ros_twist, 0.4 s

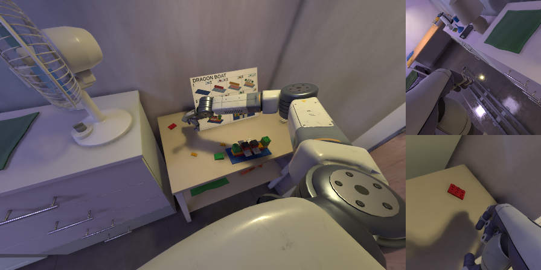R 626 -256 51, -1 0 -100, 99 14 -1, 28, tips 16 17 106, 16 76 108, 6 44 74, -10 40 66, -22 40 59. L 323 242 522, -5 4 -100, -45 -89 -2, 96, tips 15 12 123, 21 -106 124, 4 -106 125, -13 -107 122, -28 -104 102. Base. Head -29 48. Camera 119 -39 599, 58 -33 -74, -49 -87 0

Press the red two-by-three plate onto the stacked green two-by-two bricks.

right_twist: {linear: {x: 0.176, y: 0.133, z: -0.047}, angular: {x: -0.01, y: 0.00, z: 0.32}}
right_gripper: {position: 0.028}
right_thumb: {thumb_x: 0.000, thumb_y: 0.000, thumb_z: 0.000}
right_index: {index_x: 0.000, index_y: 0.000, index_z: 0.000}
right_middle: {middle_x: 0.000, middle_y: 0.000, middle_z: 0.000}
right_ring: {ring_x: 0.000, ring_y: 0.000, ring_z: 0.000}
right_little: {little_x: 0.000, little_y: 0.000, little_z: 0.000}
left_twist: {linear: {x: 0.000, y: 0.000, z: 0.000}, angular: {x: 0.00, y: 0.00, z: 0.00}}
left_gripper: {position: 0.096}
left_thumb: {thumb_x: 0.000, thumb_y: 0.000, thumb_z: 0.000}
left_index: {index_x: 0.000, index_y: 0.000, index_z: 0.000}
left_middle: {middle_x: 0.000, middle_y: 0.000, middle_z: 0.000}
left_ring: {ring_x: 0.000, ring_y: 0.000, ring_z: 0.000}
left_little: {little_x: 0.000, little_y: 0.000, little_z: 0.000}
cmd_vel: {linear: {x: 0.000, y: 0.000}, angular: {z: 0.000}}
head: {pan: 0.00, tilt: 0.00}
